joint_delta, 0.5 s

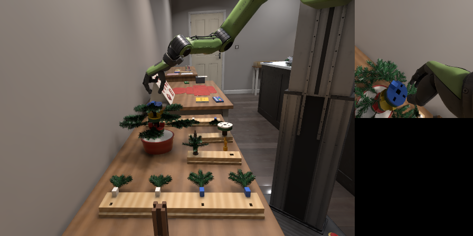R joints -4 42 95 -71 52, 438 -510 1007, -8 -23 -97, 70 -71 12, 27, tips 15 26 125, 24 67 126, 6 68 126, -10 40 66. Torso joints 921. Base. Camera 970 185 1170, -65 -69 -32, -71 70 -5

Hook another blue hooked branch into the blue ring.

R495504502501505499t500500500i500500500m500500500r500500500 B500500350
